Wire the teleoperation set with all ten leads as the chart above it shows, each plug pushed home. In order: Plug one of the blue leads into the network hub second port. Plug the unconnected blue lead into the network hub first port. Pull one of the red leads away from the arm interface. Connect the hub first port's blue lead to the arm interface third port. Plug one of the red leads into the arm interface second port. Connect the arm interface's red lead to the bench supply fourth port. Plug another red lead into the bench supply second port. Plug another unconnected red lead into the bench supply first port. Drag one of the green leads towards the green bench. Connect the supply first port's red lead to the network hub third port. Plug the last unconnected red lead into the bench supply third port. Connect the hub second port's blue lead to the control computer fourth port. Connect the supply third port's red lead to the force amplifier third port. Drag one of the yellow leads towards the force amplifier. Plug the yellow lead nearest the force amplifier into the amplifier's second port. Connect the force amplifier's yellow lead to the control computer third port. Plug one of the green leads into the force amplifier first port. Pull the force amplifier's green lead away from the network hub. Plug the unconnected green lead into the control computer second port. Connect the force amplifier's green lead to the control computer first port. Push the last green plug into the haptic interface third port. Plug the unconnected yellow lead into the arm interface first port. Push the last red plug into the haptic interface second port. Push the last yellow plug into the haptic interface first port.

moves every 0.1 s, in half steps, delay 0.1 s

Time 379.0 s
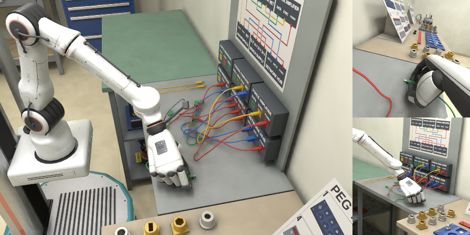C538 R504694413539592503506500400000t525553653i527578656m509562594r486558584l470558576e389580466

hold
Rm500502498r500502498l500501498
Rt501506498i501494497m500500499r500501500l500500499
Rt501500500i500499500m500499501r500500501l500500501
Rt500499500i500501500
Rt500498500i500502500r500499501
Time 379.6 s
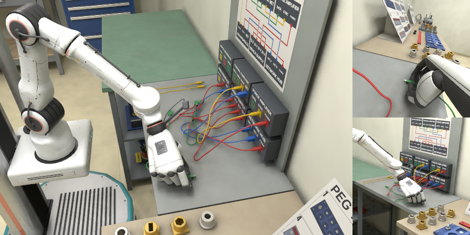C538 R504694413539592503506500400000t525552654i527578656m509562590r486559581l469559573e389580466

Rt500498500i500503500
Rt500497500i500503500
Rt499492501i498509500m500499506r500499503l500499502
Rt499491502i498510501m500500509r500499506l502496505
Rt499491502i497510501m499500509r500499505l501498504
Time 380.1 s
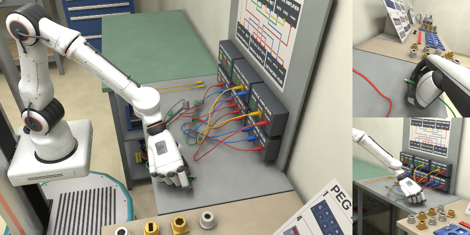C538 R504694413539592503506500400003t525548653i526584655m509561594r486558583l469558575e389580466

Rt499493502m499500508
Ri498504501r500500503l500500502
Rt499500501i499502501m500500504r500500507l501499506
Rt500505500i500499500r500500506
Rt500510498i501495498m500501498r500501501l501500501
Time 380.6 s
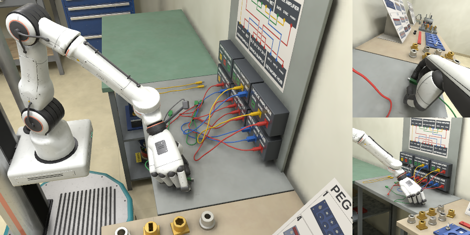C538 R504694413539592503506500400012t525542654i525591656m509561605r486557592l470555582e389580466

Rt501514496i502490496m500500495r500500496l501501496
Rt501513496i502489496
Rm500500495r500500496l501501496
Rt500503500i500497500m500500496r500500496l501501497
Rt499499501i499500501m500500496r500501496l500501497
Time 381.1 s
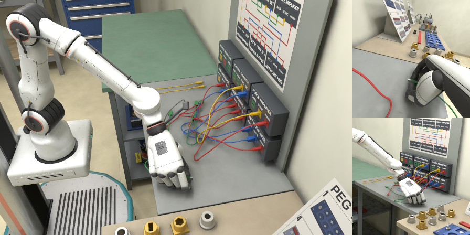C538 R504694413539592503506500400000t526556651i526583653m509561598r486557588l470557579e389580466

R498490501t499495503i499504503m500500496r500501496l500501497
R498474501m500500496r499501496l500501497
R491462499t499494502m500501499r499502499l500500499
R477458497t500493501i500502501m500499510r500498506l501497506
R463462496m500500512r500499505l500498505
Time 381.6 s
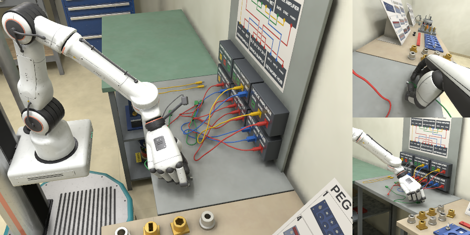C538 R502689413539592503506500400003t524550654i525586656m509562594r486558583l470558575e386579467

R457464497
R465472500r500500503l500500503
R483486501l501499504
Rr500500503
Rr500500503l500500502
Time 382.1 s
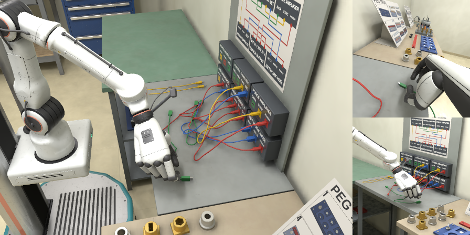C538 R495682413540592503506500400008t525545654i525588657m509561605r486557590l470555582e375578470

hold
R506504508500502500500
R516510522497508499500t500504499i500496499m500500499r500501500
R522514532496512500500t500502500i500498500m500500501r500501501
R525518537494512501500t500503499i500497499m500501500r500501500
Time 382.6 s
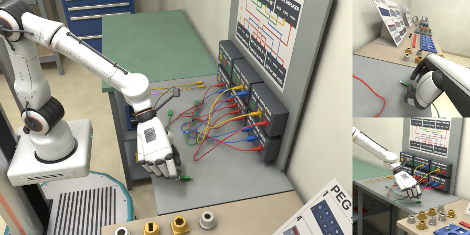C538 R497683415540592500502499400005t525547654i525586656m509561604r486557593l470555584e377578470

R520518526496508500500t500507498i501493497m500501497r500500497l501501497
R509522511t500499500i500499500m500500501r499500500l501500501
R500522500t500503499i500496499m500500499r500500499l500500499
R497518497t500498502i500502502m500500503r500500502l500500502
R498512494t500502500i500498500m499500500r500500499l500501500
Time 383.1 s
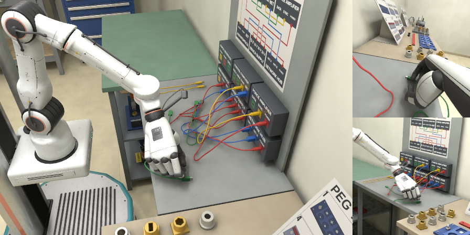C538 R500689420539592496497496400000t525550653i526582655m509562604r486557592l470555583e384579469

R499506487t500499501i500502501m500500502r500500501l500500501
R499502483
R497502484
R497504484i499501501
R497508482i499502501
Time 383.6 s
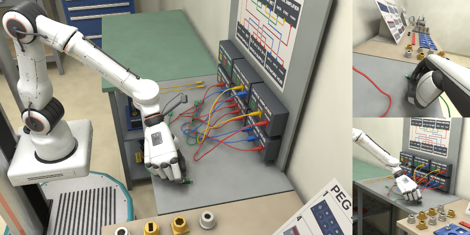C538 R500691416540592496498497400001t525550654i526583656m509562606r486557593l469555584e386579468

R498510481
R497512484
R497512488i499506504
R498514490i498507505
R498510494i498508505
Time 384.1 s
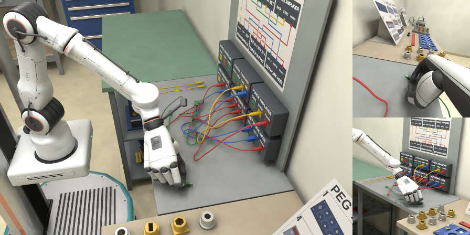C538 R500691412540592496498496400000t525550654i527580653m509562606r486557593l469555584e387579467

R498504496i497510506
R497502497i497510506
R497502499i498509506
Ri498508505
hold
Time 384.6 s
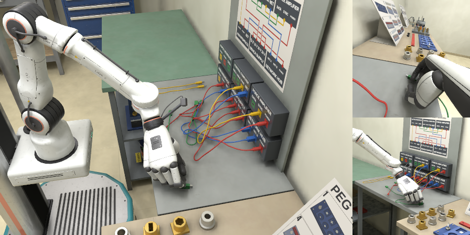C538 R500690412540592495497496400002t525550654i525584657m509562606r486557593l469555584e386579467

hold
Rt500496500i498510502
hold
hold
hold
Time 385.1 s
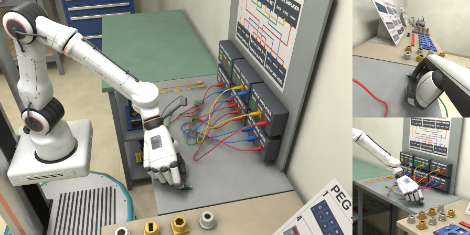C538 R500690412540592495497496400008t525546654i524590658m509562606r486557593l469555584e386579467

Ri499505501
hold
Ri499503501
hold
Ri499502501
Ri499501501
Ri499500501
hold
Ri499499501
R497500499
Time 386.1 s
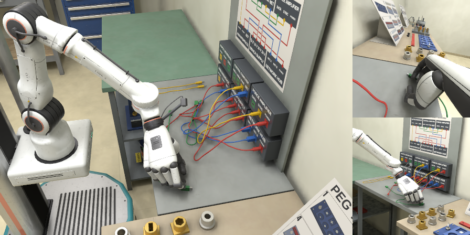C538 R500690412540592495497496400009t524545654i525590657m509562606r486557593l469555584e386579467

R497484499
R493468499i500499500
R480460500
R468460501i500498499
R459462500
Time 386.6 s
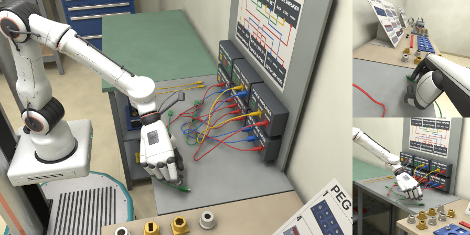C538 R497684412540592496497497400008t525546654i525589658m509562606r486557593l469555584e381578468

R461468501i500499499
R478482501
hold
hold
hold
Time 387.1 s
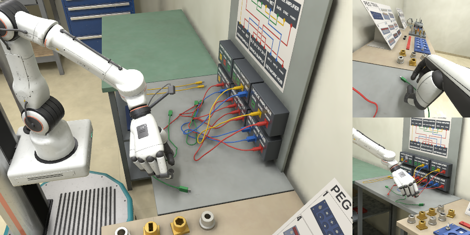C538 R491679412540592496497497400008t525546654i525588657m509562606r486557593l469555584e372578471

R510510483503512501500
R519520463503524501500
R522526456503528501500
R522522456502528499500
R521520458502528499500
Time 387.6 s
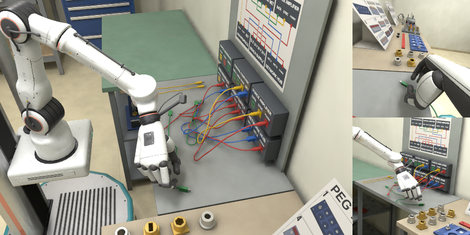C538 R495683404538592492481499402008t524546654i525588657m509562606r486557593l469555584e382578468

R518520466502526499500
R512522477502516499500
R504524489
R499518498
R498512501497500499500
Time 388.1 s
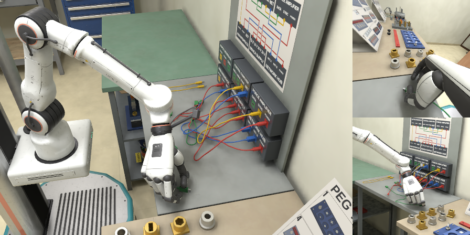C538 R499689397536592488466501406008t524546654i525588657m509562606r486557593l469555584e395581464

hold
R497506499
R498504496t499499501
R497504493
R495504489t499500502
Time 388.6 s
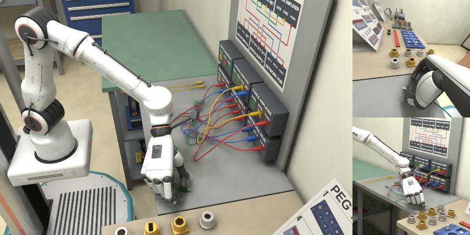C538 R499690397537592487466501406008t525546654i525588657m509562606r486557593l469555584e396582463

R492504486t499500502
R492504486
R494504487
R497496493
R497492499
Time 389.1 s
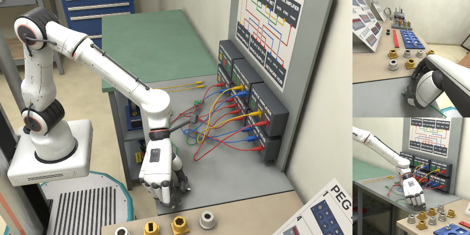C538 R497690393537592487466501406008t524546655i525588657m509562606r486557593l469555584e396582463

R498492501t500500499
hold
hold
R493486503
R486476508
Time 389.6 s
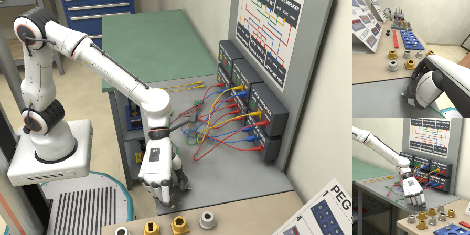C538 R497689393537592487466500406008t524546655i525588657m509562606r486557593l469555584e395581463

R481472521
R477476534
R477480538
R479482533
R487488521
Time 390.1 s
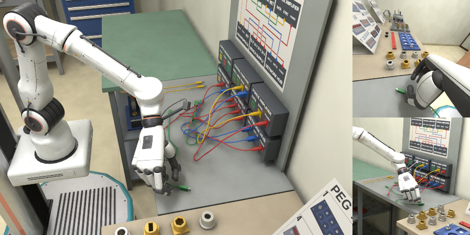C538 R492683400537592486466500406008t524546655i525588657m509562606r486557593l469555584e387579466

hold
hold
hold
R518512501500498500500t500503500i500497500
R537524504500496500500t500502499i500498499m499500499l501500500
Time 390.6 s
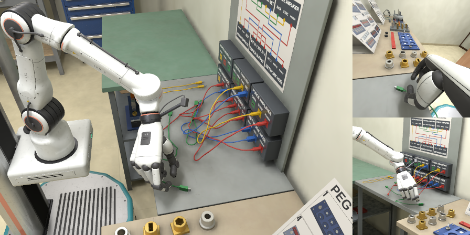C538 R491682402537592487466500406008t524546655i525588657m509562606r486557593l469555584e385579467

R541532504502496499500t501506498i501494498m500500497r500500498l501500498
R532530504502496499500t500499500i500499500m500501500r500500501l501500500
R519530503t501503499i501496499m500500499r500500499l500500499
R505528502t500499501i500500501m500500502r500500501l500500501
R498524501t500502499i500497499m499500500
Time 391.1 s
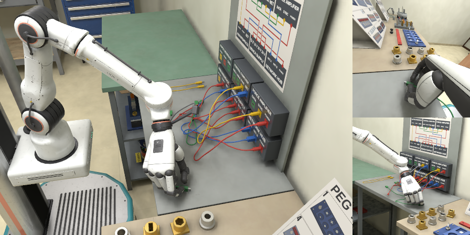C538 R500691403537592489469501405002t525549653i526584656m509562604r486557593l470555584e395581465

R498516501t501506498i501493497m500500496r500501496l500501497
R498508501t500500501i500501501m500500501r500500501l500500501
hold
Rt499496502l500500502
Ri499503501
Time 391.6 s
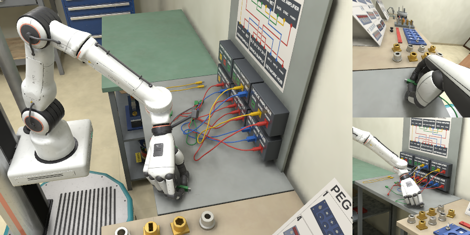C538 R499694403537592489469501405000t525551654i526583656m509561605r486557594l470555585e397582465

Rt499500501i499499501
Rt499505501i500496501
hold
Ri501495500
Rt500500499i500498499
Rt501504498i501495497m500500497r500500497l501500498
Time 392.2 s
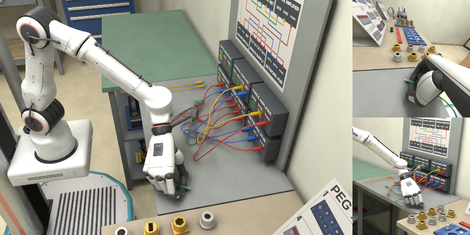C538 R499694403537592489469501405000t524554655i526580657m509561605r486557594l469556584e396582465

Rt501508496i501491495m500499495r500500496l501501496
Rt501509496i502491495r500500496
Rt501509496i502491496m500500495r500500496l501501496
Rm500500495r500500496l501501497
Rt501509496r499500496l500501497
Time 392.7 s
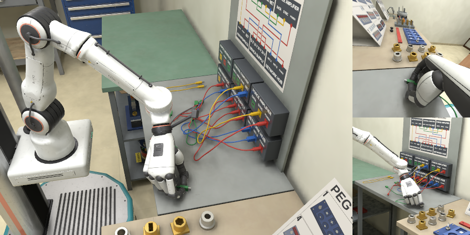C538 R499694403537592489469501405000t525554654i527579656m509561599r486557588l470557579e396582465

Ri501491495m500500496r499501496l500500497
Rm500500496r500501496l500501497
hold
Rm500501496r500501496l500501497
hold
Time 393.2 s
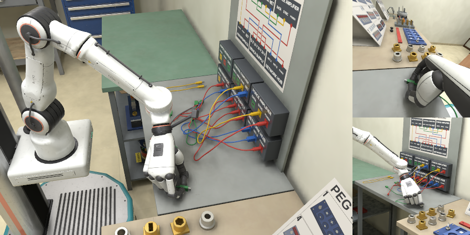C538 R499694403537592489469501405000t525554654i526579656m509561593r486558583l470559575e396582465

hold
R506488498m500502498r499502499l500500499
R515474496
R531472491500496500500t501506497i501494497r499502499
R546478491500492500500t501504499i501497499r500502499
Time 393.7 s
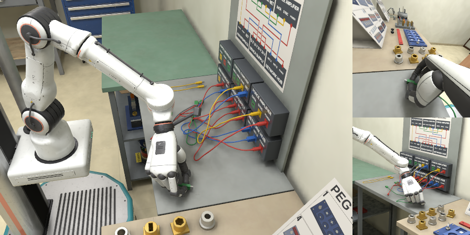C538 R502690403537592489469501405000t524554654i526579656m509564589r486560580l469559573e397582465

R567484489500488500500
R580486488499486498500t501504498i501496498
R583492490499484498500t501506497i501494497
R582496498499484498500i501493496
R580502505499484498500t501508497
